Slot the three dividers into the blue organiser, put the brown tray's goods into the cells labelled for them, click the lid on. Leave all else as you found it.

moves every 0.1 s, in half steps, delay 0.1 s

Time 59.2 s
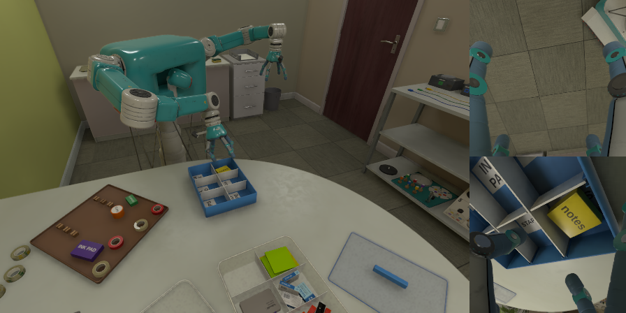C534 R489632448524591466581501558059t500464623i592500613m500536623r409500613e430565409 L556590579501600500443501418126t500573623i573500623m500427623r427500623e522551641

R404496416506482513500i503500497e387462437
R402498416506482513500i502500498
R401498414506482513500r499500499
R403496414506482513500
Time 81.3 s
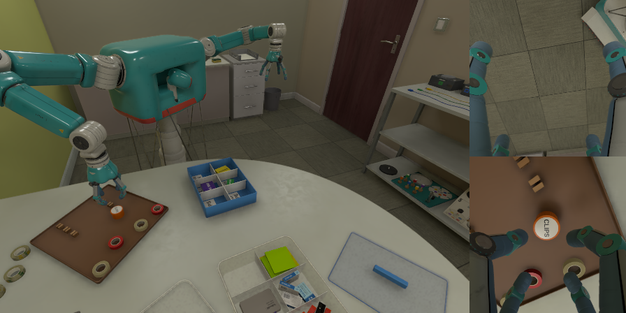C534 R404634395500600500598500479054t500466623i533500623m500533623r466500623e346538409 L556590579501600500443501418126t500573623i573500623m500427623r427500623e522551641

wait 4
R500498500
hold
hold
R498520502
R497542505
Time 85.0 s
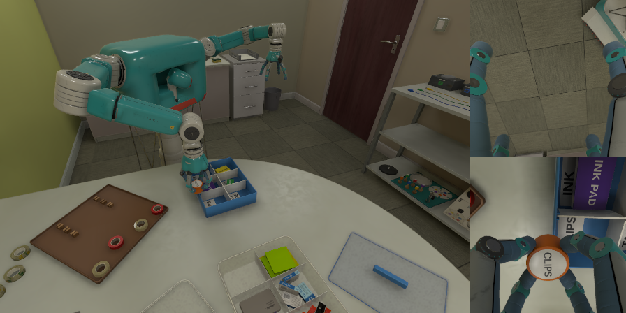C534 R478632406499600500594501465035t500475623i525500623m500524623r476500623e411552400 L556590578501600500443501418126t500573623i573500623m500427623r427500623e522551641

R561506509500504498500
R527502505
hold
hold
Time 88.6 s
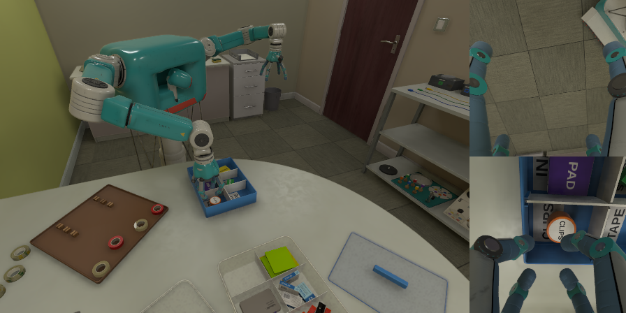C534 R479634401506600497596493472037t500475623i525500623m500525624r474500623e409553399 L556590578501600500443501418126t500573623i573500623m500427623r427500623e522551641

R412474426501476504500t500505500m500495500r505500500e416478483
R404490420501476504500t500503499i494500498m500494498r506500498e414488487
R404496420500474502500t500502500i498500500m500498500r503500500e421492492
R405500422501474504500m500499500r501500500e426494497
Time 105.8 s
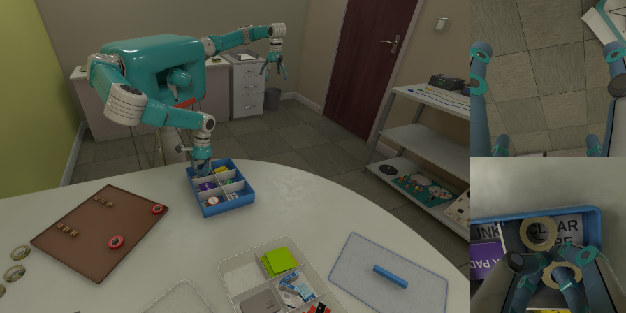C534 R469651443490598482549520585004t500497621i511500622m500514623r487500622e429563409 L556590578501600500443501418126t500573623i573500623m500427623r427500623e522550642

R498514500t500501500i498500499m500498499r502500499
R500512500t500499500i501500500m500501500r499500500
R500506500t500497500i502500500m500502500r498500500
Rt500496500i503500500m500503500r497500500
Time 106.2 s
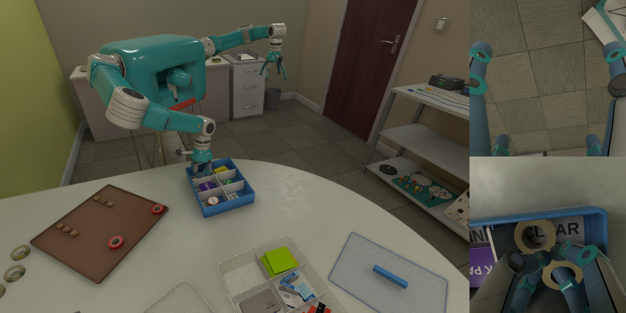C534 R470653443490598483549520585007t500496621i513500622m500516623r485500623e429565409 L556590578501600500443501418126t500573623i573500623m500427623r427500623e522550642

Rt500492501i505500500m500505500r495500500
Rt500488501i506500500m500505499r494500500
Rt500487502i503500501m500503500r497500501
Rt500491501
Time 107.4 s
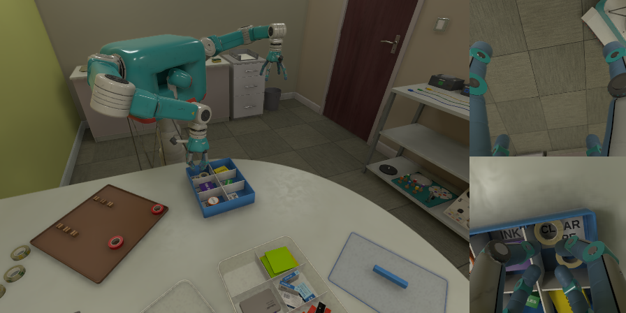C534 R466637438491598485558517580026t500481623i519500623m500520623r480500623e424555405 L556590579501600500443501418126t500573623i573500623m500427623r427500623e522551641

R430468403508544490500
R422490394508544490500e361478470
R422500392508544490500e369482485
R427512399508544490500e387492496
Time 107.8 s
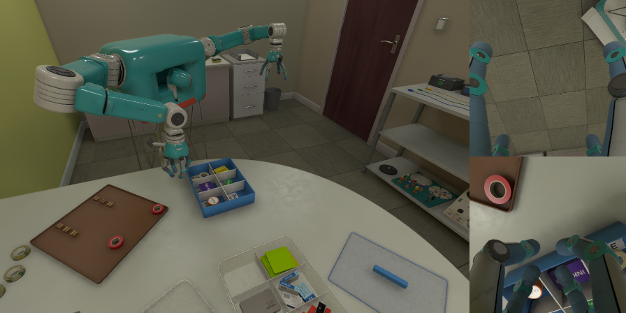C534 R449631415496600494584506554027t500480623i520500623m500520623r480500623e390547396 L556590578501600500443501418126t500573623i573500623m500427623r427500623e522550642

R432524406509542492500e409500502
R446524426505530495500e440502505
R463520452504520497500
R482510477502512500500
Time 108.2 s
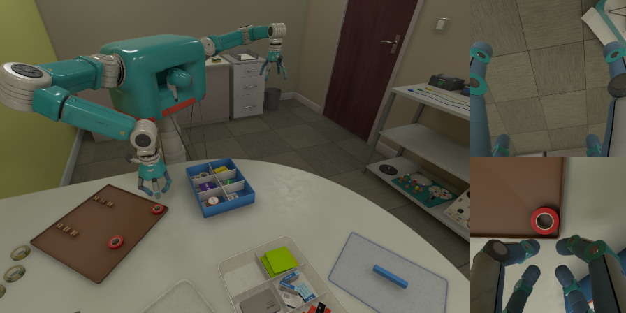C534 R439636400500600499594500534027t500480623i520500623m500520623r480500623e377547397 L556590578501600500443501418126t500573623i573500623m500427623r427500623e522550641

R494502491
hold
hold
hold
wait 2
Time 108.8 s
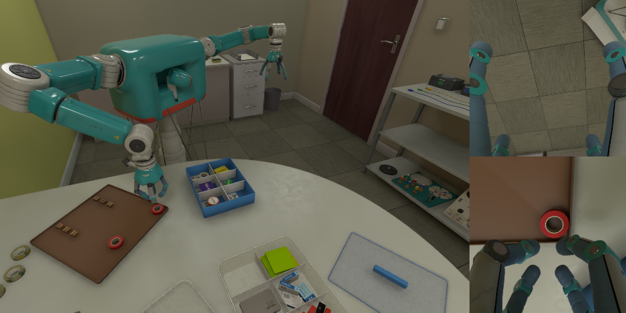C534 R437637398500600500595500530027t500480623i520500623m500520623r480500623e375547397 L556590578501600500443501418126t500573623i573500623m500427623r427500623e522550642

R500496502
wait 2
R491510504
R481526506
R471540507
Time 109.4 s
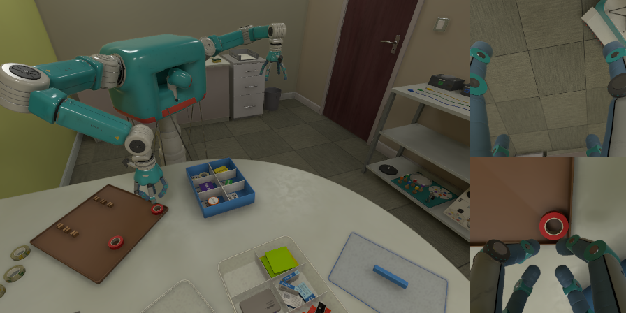C534 R436640398500600500595500531027t500480623i520500623m500520623r480500623e374548397 L556590579501600500443501418126t500573623i573500623m500427623r427500623e522550642

R467546508
R473548507
R484544503
R494534501
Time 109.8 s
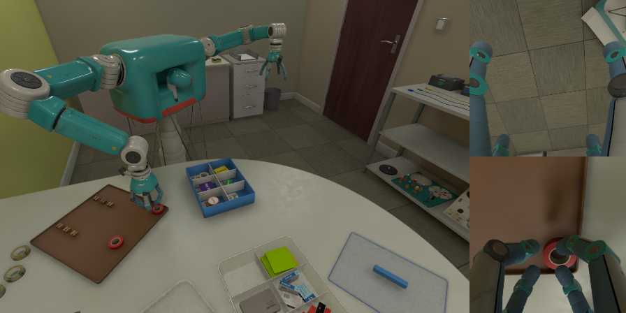C534 R430650399500600500595500530027t500480623i520500623m500520623r480500623e373552397 L556590579501600500443501418126t500573623i573500623m500427623r427500623e522550641

R498524500t500505500i495500500m500496500r505500500
R498518500m500495500
R498514500t500506500i494500500m500495500r506500500
R500508502t500506500i494500500m500495500r506500500
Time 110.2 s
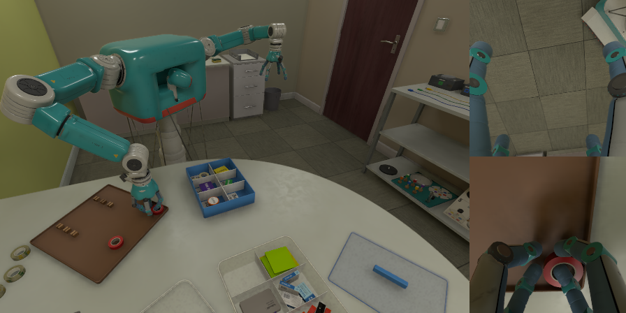C534 R430655399500600500595500530018t500485623i516500624m500517623r484500624e375555396 L556590578501600500443501418126t500573623i573500623m500427623r427500623e522550642

Rt500506500i494500500m500495500r506500500
Rt500506500i494500500m500495500r502500500
Rt500506499i493500499m500500499r501500499
Rt500506500i492500499m500500499
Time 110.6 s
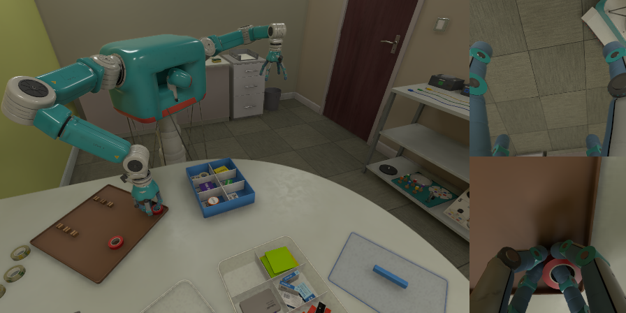C534 R430655400500600500595500530009t500492623i513500625m500515624r485500624e375555396 L556590579501600500443501418126t500573623i573500623m500427623r427500623e522550642

R498494500t500505500i491500499r501500499
R500488498t500504500i491500498
R502472500t500502498i492500495m500493497r507500497
R504452501500502500500t500505496i488500492m500488495r512500495
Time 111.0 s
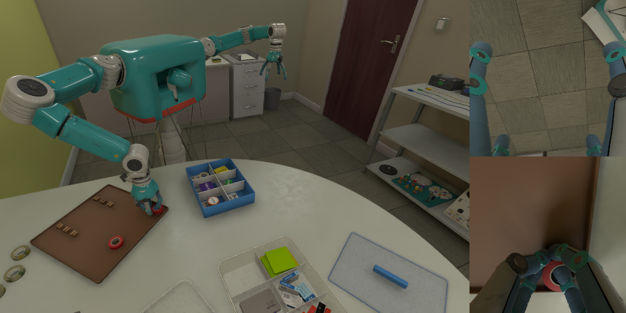C534 R430654399500600500595500530007t500496624i510500626m500516624r485500624e375555396 L556590578501600500443501418126t500573623i573500623m500427623r427500623e522550642

R519430505500510500500t500503497i490500494m500490496r510500496e492464503
R536410508500518500500t500506496i486500491m500486493r513500493e505460503
R566412515500522500500t500505496i486500491m500484491r512500493
R593430522500526500500i487500492r510500494
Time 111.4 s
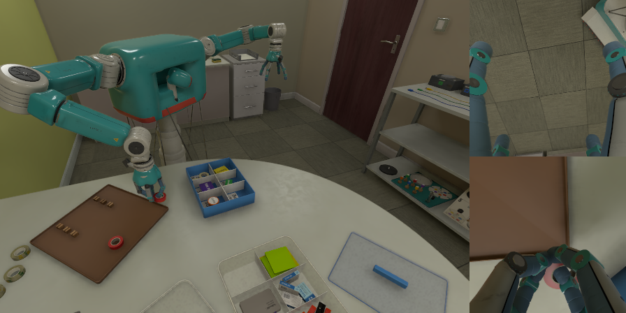C534 R439636401500600500598500520004t500498621i507500623m500515623r490500622e376547397 L556590579501600500443501418126t500573623i573500623m500427623r427500623e522550642

R614458526500528500500i489500493m500485492r510500494
R625482526500528500500i489500494
R629496528500528500500e621520509
R627498530500526498500i489501494e619516519
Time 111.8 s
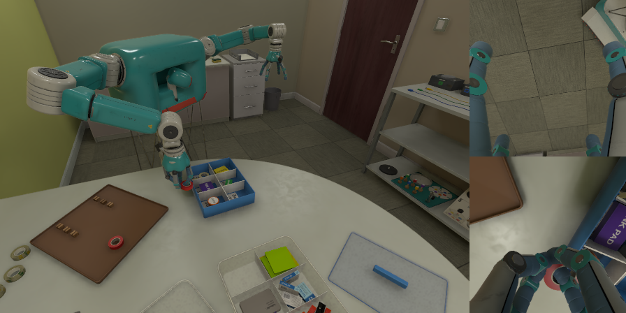C534 R465631407500600501600500499004t500498621i507500623m500515623r491500621e399550397 L556590578501600500443501418126t500573623i573500623m500427623r427500623e522550642

R627498530500526498500i489501494m499484492
R627500530500526500500i490501494m499484492
R627504528498526498500i490501494m499484492
R619510527498524498500i490501494m499484492
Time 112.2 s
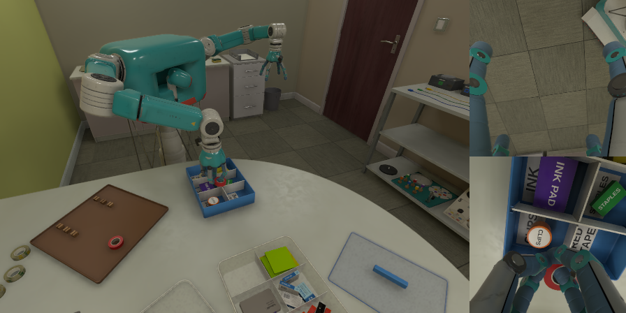C534 R493631413500600500598500479004t500498621i507500623m500515623r491500621e424555405 L556590578501600500443501418126t500573623i573500623m500427623r427500623e522550642

R598512523500520498500i490501494m499484492
R570510516500514498500i490502495m499484492
R538504507500508498500i490502495m499484492
R513500502i490502495m498484492
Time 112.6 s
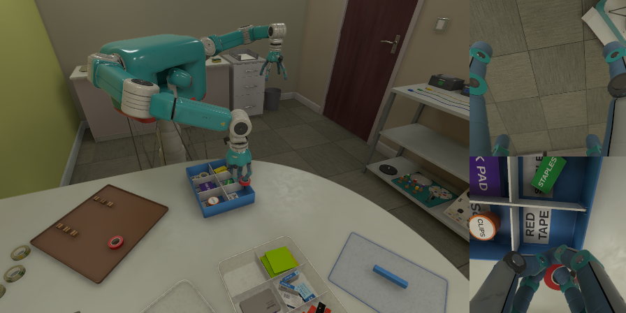C534 R508634417500600500595500469004t500498621i507500623m500515623r491500621e437560414 L556590578501600500443501418126t500573623i573500623m500427623r427500623e522550642

Ri490502495m498484492
Ri490502495m498484492
Ri490502494m498484491
Ri490502494m498484491
Ri490503494m498484491
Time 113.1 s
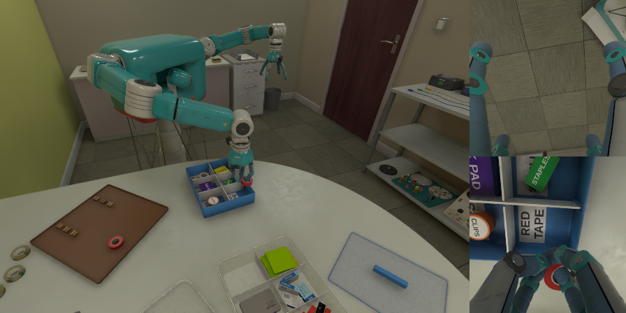C534 R509634417501600500595500468004t500498621i507500623m500515623r491500621e439561416 L556590578501600500443501418126t500573623i573500623m500427623r427500623e522550642

Ri491503495m498484492
Ri491503495m497484492
Ri491503495m497483492
Ri491503495m497483492
Ri491503495m497483492
R498500500500502500500i491504495m497483491
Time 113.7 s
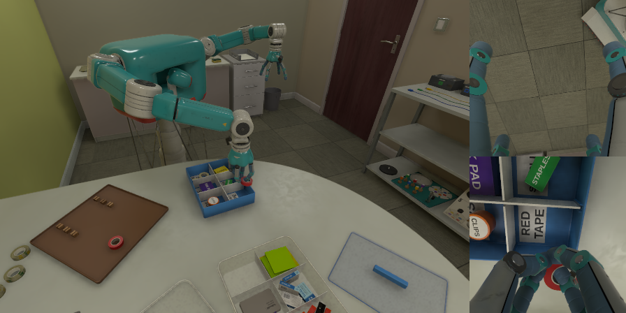C534 R509634417501600500595500468004t500498621i507500623m500515623r491500621e439561416 L556590578501600500443501418126t500573623i573500623m500427623r427500623e522550642

R498514500500504500500i491504495m497483491
R498530502500506500500i491504495m497483491
R499542504500506500500i491504495m497483491e510518510
R499544504500506500500i492504496m496483491e512522512
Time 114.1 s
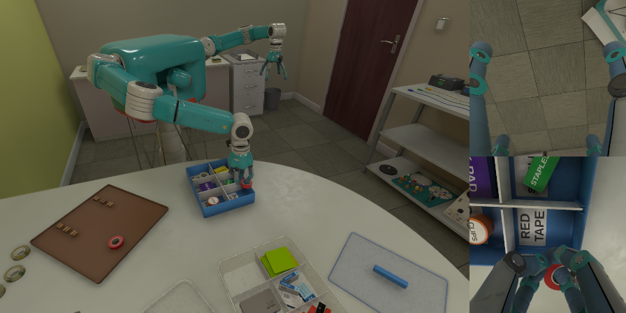C534 R509639417500600501594500465004t500498621i507500623m500515623r491500621e440564417 L556590578501600500443501418126t500573623i573500623m500427623r427500623e522550642

R499540504i492504496m496483491
R498538502i492504496m496483491
R498536500i492504495m496483490
R498532502i492504495m496483490
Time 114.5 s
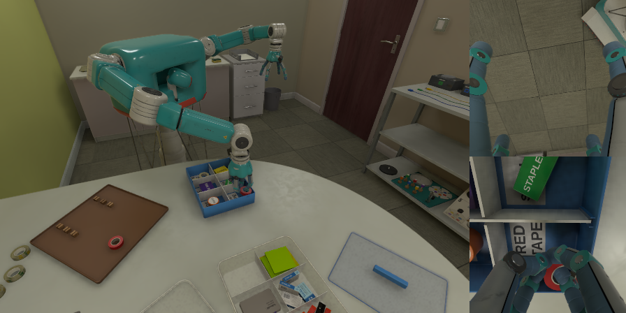C534 R509648417500600501593500463004t500498621i507500623m500515623r491500621e441570419 L556590578501600500443501418126t500573623i573500623m500427623r427500623e522550642

R498524500i492504496m496483491
R498516500t500503498i494503497m497487494r507500496
R500514502t500501499i498501499m499496498r502500499
R500510502t500499500i501500500m500501500r499500500
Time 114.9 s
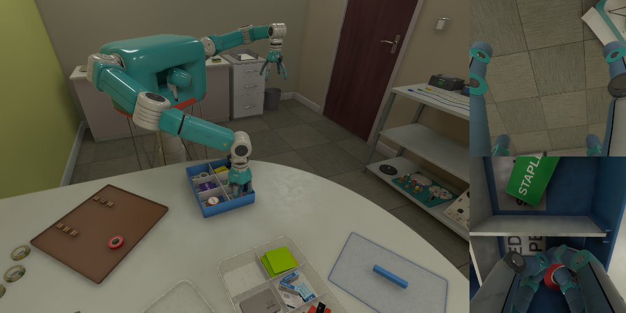C534 R509653417500600501593500463004t500498621i507500623m500515623r491500621e441573420 L556590578501600500443501418126t500573623i573500623m500427623r427500623e522550642

R498504500t500498500i502500500m500502500r498500500
R498500500t500496500i503500500m500503500r497500500
Rt500494501i505500500m500504500r496500500
Rt500489502i508500500m500506500r495500501
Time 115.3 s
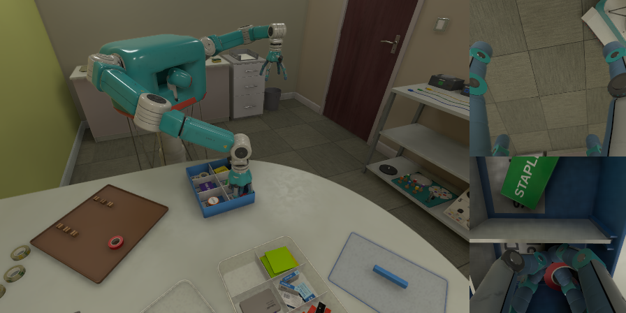C534 R509655417500600501593500463010t500495620i510500623m500518623r488500622e442574421 L556590578501600500443501418126t500573623i573500623m500427623r427500623e522550642

Rt500490502
Rt500492502m500504500
Rt500496501
R498494500i501500500m500502500
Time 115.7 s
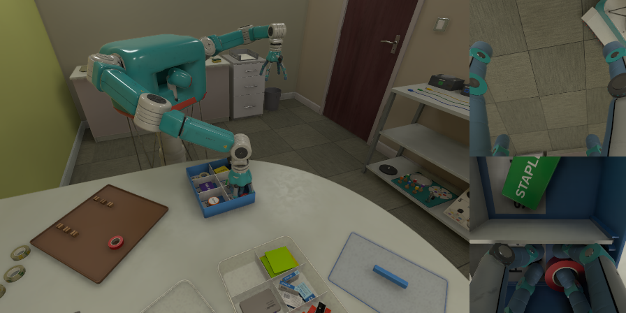C534 R509655417500600501593500463024t500485623i516500623m500522623r484500623e442574421 L556590578501600500443501418126t500573623i573500623m500427623r427500623e522550642

R498478500t500499500
R500458500t500499500
R500442498m500497500
R494434499500498500500t500497500i503500500m500498500r496500501
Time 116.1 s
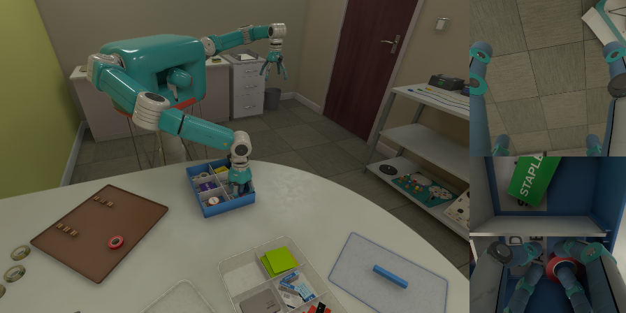C534 R509651417500600501593500463027t500483623i517500623m500524623r484500623e441571420 L556590578501600500443501418126t500573623i573500623m500427623r427500623e522550642

R476426488500492500500t500497500m500496500e474444466
R453422476500486500500
R426434460500480500500
R404454450500478502500m500499500r499500500
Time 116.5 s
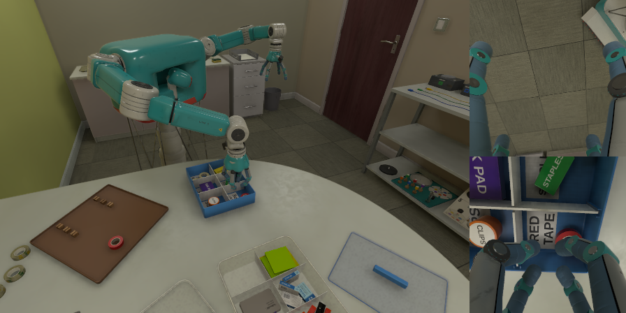C534 R502635413501600500595499470027t500480623i520500623m500521623r480500623e430557409 L556590579501600500443501418126t500573623i573500623m500427623r427500623e522550642

R392476444500478502500
R388490441500478500500
R388498441500476500500e396480464 Le500500500
R388498441500476500500e398478474
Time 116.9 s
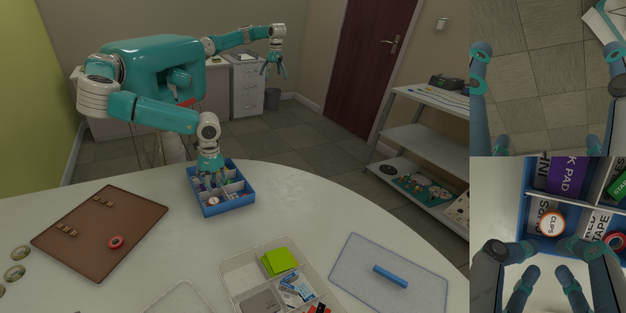C534 R479630401501600500599499487027t500480623i520500623m500520623r480500623e407552399 L556590578501600500443501418126t500573623i573500623m500427623r427500623e522550642

R388498443500478500500
R388498441500480502500
R387496439500478502500
R388496441500478500500
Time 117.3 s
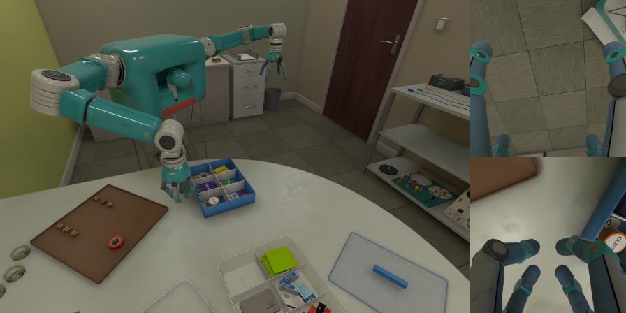C534 R455631388500600500600500503027t500480623i520500623m500520623r480500623e385549396 L556590578501600500443501418126t500573623i573500623m500427623r427500623e522550641

R388502441500478500500
R388508443500478500500
R395516446500478500500e437488513
R404522450498480500500
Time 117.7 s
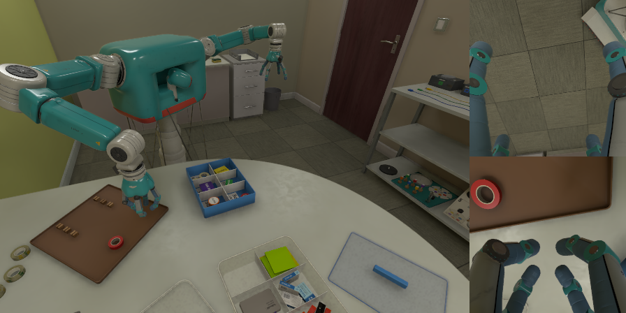C534 R434632377500600500598500518027t500480623i520500623m500520623r480500623e371547398 L556590578501600500443501418126t500573623i573500623m500427623r427500623e522550641

R428520462498484500500
R451516476500490502500
R476508488
R493500497500498500500
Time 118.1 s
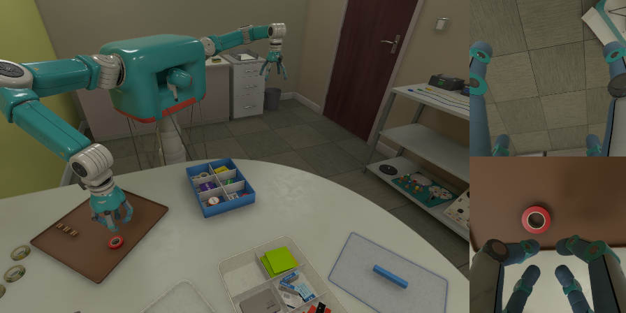C534 R417636368500600500595500530027t500480623i520500623m500520623r480500623e363546400 L556590578501600500443501418126t500573623i573500623m500427623r427500623e522550642

hold
hold
R500498500
hold
R502510502
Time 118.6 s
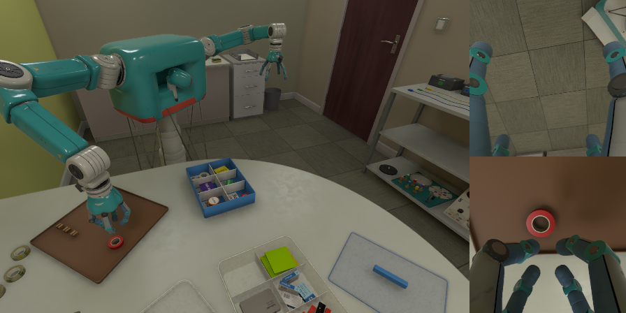C534 R417637368500600500595500530027t500480623i520500623m500520623r480500623e363546400 L556590578501600500443501418126t500573623i573500623m500427623r427500623e522550642

R505530503
R507548503
R507558503
R505558503
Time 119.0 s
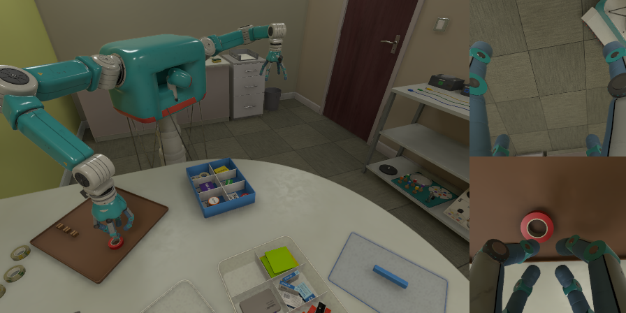C534 R418644369500600500595500530027t500480623i520500623m500520623r480500623e365549399 L556590578501600500443501418126t500573623i573500623m500427623r427500623e522550642

R503546504
R500532502t500505500i494500500m500495500r506500500
R498524500
R500514500t500505500m500495500
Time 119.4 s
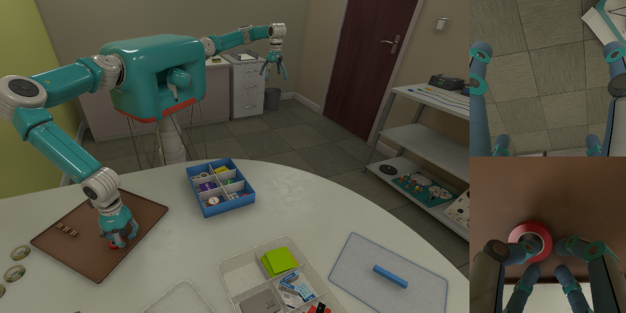C534 R419654369500600500595500530023t500482623i518500624m500519623r481500624e369555397 L556590578501600500443501418126t500573623i573500623m500427623r427500623e522550642

Rt500505500i494500500m500494500r506500500
Rt500505500i494500500m500495500r506500500
R498500500t500500499i496500500m500494500r506500500
Ri499500499m500494500r501500499
